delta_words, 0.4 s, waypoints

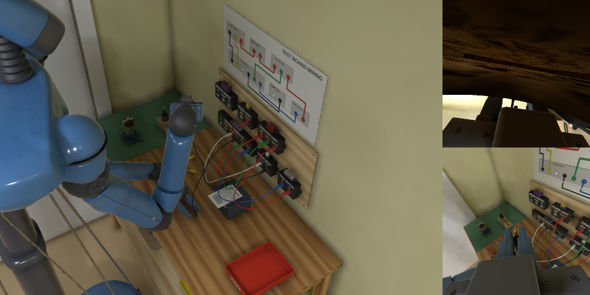R -101 907 1184, 1 42 91, 100 0 -1, 10. L -107 1405 1152, 69 35 -63, 68 0 74, 37. Base. Camera 1437, 0 68 73, 100 0 0

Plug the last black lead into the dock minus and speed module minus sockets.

R right 0 tipaway 0 close 10 L up 1 away 1 close 37 B500500500
